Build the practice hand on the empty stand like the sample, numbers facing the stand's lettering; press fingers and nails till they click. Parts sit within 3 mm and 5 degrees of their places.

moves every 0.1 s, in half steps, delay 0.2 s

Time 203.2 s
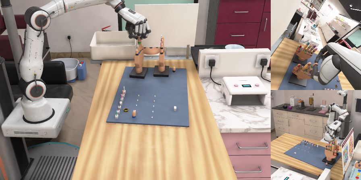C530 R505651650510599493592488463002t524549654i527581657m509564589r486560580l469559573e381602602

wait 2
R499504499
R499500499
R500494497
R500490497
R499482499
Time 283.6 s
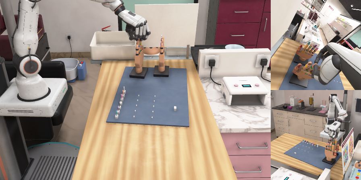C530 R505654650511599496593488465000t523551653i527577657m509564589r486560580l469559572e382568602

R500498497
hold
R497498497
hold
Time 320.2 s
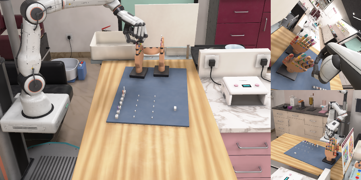C530 R500654639503597475595489471000t524554654i527575657m509564589r485561579l469560572e379593600

Rt500494500i499508500m500499508
Rt500497500m500497510r500497508l501497507
Rm500499510r500498505l502496506
Rm499500507r501496506l501498507
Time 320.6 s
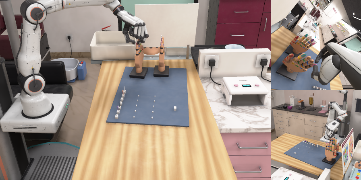C530 R500654639503597475595489471003t524549654i526583657m509563593r486560581l468559573e379593600

Rm500500503r501498505l501499506
R497496497m500500503l500501504
R497492497r500500503l501500502
R500486497r499501502
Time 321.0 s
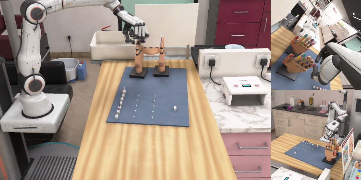C530 R500654639503597475595489471003t524548654i526585657m509561603r486556589l470555582e379593600

R503484497504498502500r499501502
R506486495510496502500
R513490491520494504500
R519494488528492504500
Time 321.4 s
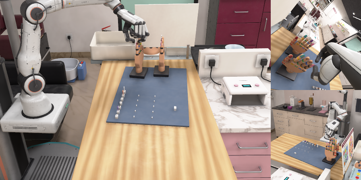C530 R501652639503597476595490472003t524548654i526585657m509561605r486556593l470555584e379593600

R519498488528492504500
R515498489524494503500
R509502495516496499500
R502508496507500499500
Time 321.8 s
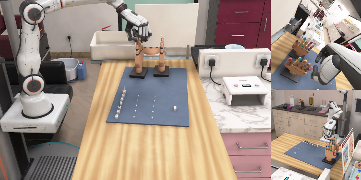C530 R504651638501600493597498476003t524548654i526585657m509561605r486557593l470555584e378593597

R495510491506500497500
R495508486509500498500
R492514485509500498500t500500501
R493520490506500497500
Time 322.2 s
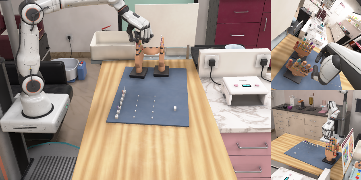C530 R506652637501600501597500477003t524549654i526585657m509561605r486557593l470555584e377593595

R493526495
R494530500t500497504
R497530500t500495505
Rt500493507
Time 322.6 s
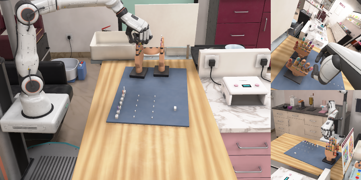C530 R505653636503600506597499477000t525552651i526585657m509561605r486557593l470555584e374592593

R501516499t499491508
R503506497t499490508
R506502500494502503500t499490507
R507498505491502502500t499492505
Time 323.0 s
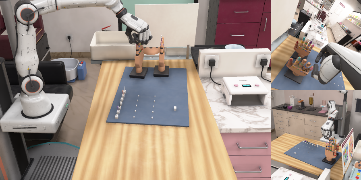C530 R504653636502600507597499477000t525553652i526585657m509561605r486557593l470555584e374592593

R505492509491500502500
R502488509493500501500
R501490504t499500500
R500494500t500504497
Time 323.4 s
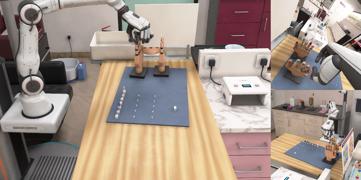C530 R506652637500600502597500477008t524544658i526585657m509561605r486557593l470555584e377593595

Rt501505496
Rt501504497
R499496499t500500499i499503500
R496492496
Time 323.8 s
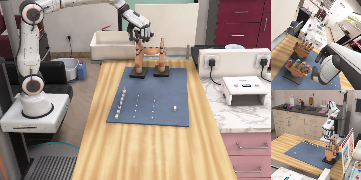C530 R506651637500600501597500476005t524546656i526585657m509561605r486557593l470555584e378593596

R495488488497500500500
R490494471
R484504450497498500500
R477514429496498498500
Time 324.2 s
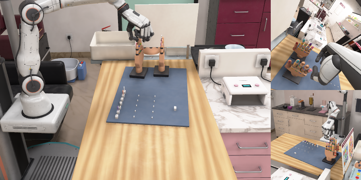C530 R506649636500600500597500477007t524546655i525588657m509562605r486557593l470555584e378593596

R472520415495500497500
R468524405493500498500
R467526403493500498500
R467528401493500498500
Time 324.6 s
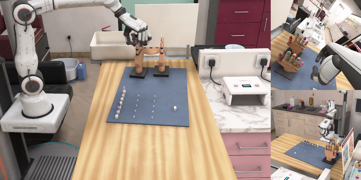C530 R501652622501600497597498477007t524546655i525588657m509562605r486557593l470555584e369591591

R468530402492498500500
R468532402492498500500
R468534402490500498500
R468534402490500498500
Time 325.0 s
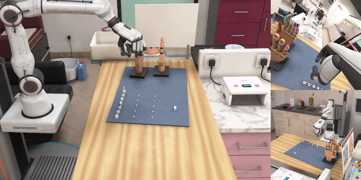C530 R495658601503600492598496479007t524546655i525588657m509562605r486557593l470555584e357591588

R467536403490500498500
R468538405492500497500
R470540406492500497500
R470544406492500500500
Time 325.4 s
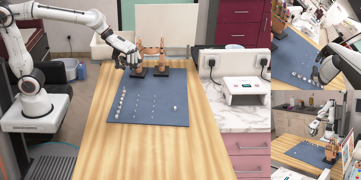C530 R488666579504599486598493480007t524546655i525588657m509562605r486557593l470555584e348592589

R471546408492500500500
R473548414492500500500
R476550422490500498500
R482550441
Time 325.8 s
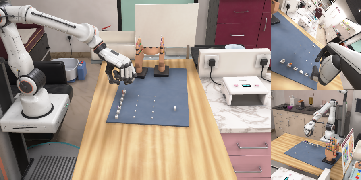C530 R481676559506598482598491480007t524546655i525588657m509562605r486557593l470555584e344593592

R485544460496500498500
R491534475
R496522490497500500500
R500510497
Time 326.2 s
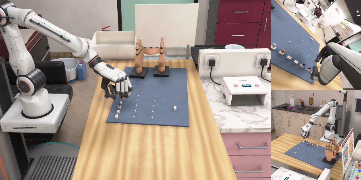C530 R477686545507597478598489481007t524546655i525588657m509562605r486557593l470555584e347593595

R500502500
hold
hold
R500500500
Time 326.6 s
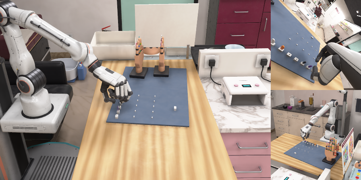C530 R476689544507597477598489481007t524546655i525588657m509562605r486557593l470555584e348593594

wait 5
R500500500
hold
hold
hold
R501510501
R501520501499500499500
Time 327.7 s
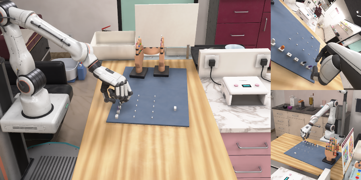C530 R476690544507597477598489481007t524546655i525588657m509562605r486557593l470555584e348593594

R501526501
R499524501
R499520499
R499514499
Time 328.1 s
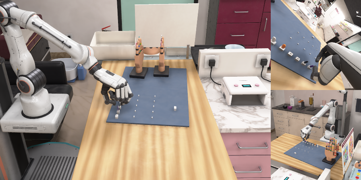C530 R477693544507597476597488481007t524546655i525588657m509562605r486557593l470555584e349592594

hold
hold
R500500500
R500500500
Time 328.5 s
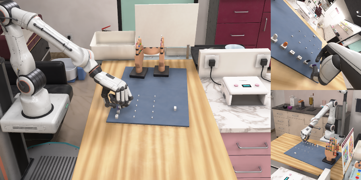C530 R477696544507597476597488481007t524546655i525588657m509562605r486557593l470555584e351592593

hold
Rt500504500i500496500
Rt501506500i501494500
hold
